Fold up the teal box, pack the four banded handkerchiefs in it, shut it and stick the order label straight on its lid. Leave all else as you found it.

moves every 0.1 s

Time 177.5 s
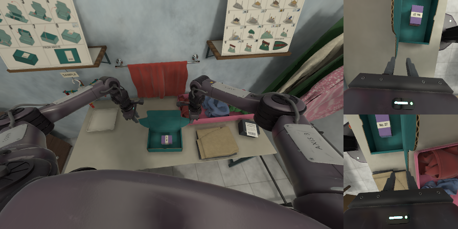C556 R530661348500600499500501600030e572565293 L443659349516599500501500400030e391574290 E510555

R502498510 L505500507
L501499499
hold
hold
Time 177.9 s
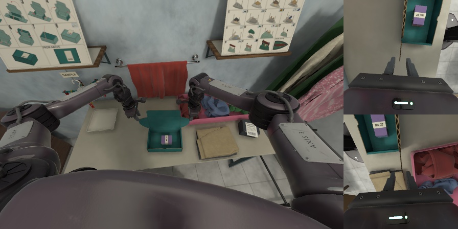C556 R529660351500600500500500600030e569565294 L444659351514599500501500400030e393574292 E510555

hold
hold
R502500499 L503499500
R503500498 L503499499
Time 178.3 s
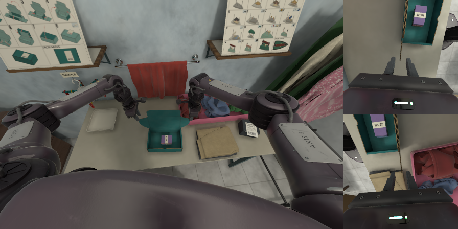C556 R530660352500600500500500600030e569565294 L444659351514599500501500400030e393574292 E510555

hold
hold
hold
hold
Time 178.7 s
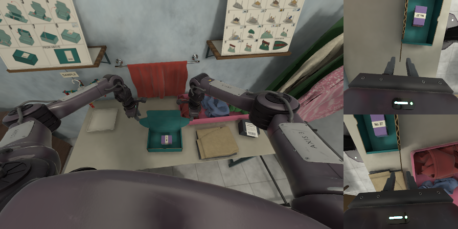C556 R530660352500600500500500600030e569565294 L445659352514599501501500400030e393574292 E510555

R500508498500499500500 L502510498
R500516498 L503521498
R499519498499500500500 L504525498499500501500
R500517498499500500470 L503522498499500501470
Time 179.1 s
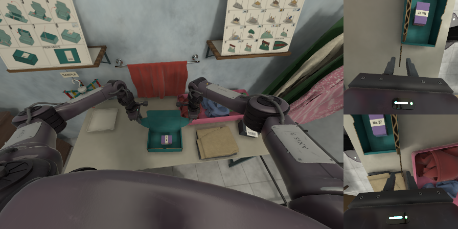C556 R530667352500600499499501600030e566568294 L446668351514599499501499400030e395577293 E510555

R500510498 L503513498
L501504498
hold
hold
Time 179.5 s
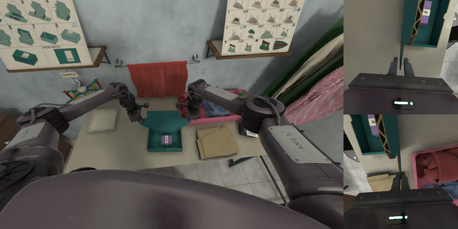C556 R530669352500600499499501600003e565570294 L446670351513599499501499400017e397579293 E510555

hold
hold
hold
R501499497500501500500 L501499498500499500500
R501499494500508500500 L501499495500492500500
